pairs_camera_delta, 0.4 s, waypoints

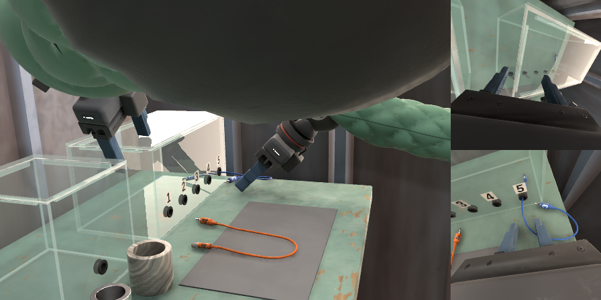R 41 60 899, -63 65 41, 34 -24 91, 36. L -143 -6 698, 14 70 70, 31 -70 65, 70. Camera 303, -4 -97 -25

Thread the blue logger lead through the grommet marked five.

R: position x=-1 y=+0 z=+0 grip=-36 | L: position x=+1 y=+2 z=+2 rotation rx=-0.5 ry=+0.3 rz=+0.6 grip=-2
